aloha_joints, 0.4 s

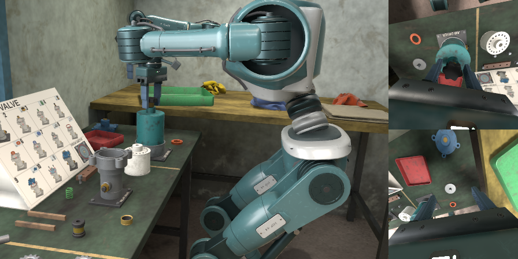R joints 89 50 -80 81 -92 99 -142, 530 -323 875, 0 0 -100, -14 -99 0, 85. L joints 85 -1 -88 84 85 -91 -117, 402 -96 813, 0 -1 -100, 37 93 0, 51. Torso joints 265. Base. Camera 77 1071 1057, 14 -95 -26, -99 -16 5
[1.486, -0.021, -1.536, 1.473, 1.482, -1.593, -2.033, 0.46, 1.546, 0.876, -1.394, 1.405, -1.612, 1.727, -2.480, 0.77, 0.265, 0.000, 0.000, 0.000]

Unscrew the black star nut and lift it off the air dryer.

[1.503, -0.017, -1.553, 1.477, 1.503, -1.572, -2.599, 0.30, 1.548, 0.876, -1.394, 1.405, -1.611, 1.729, -2.480, 0.77, 0.264, 0.000, 0.000, 0.000]
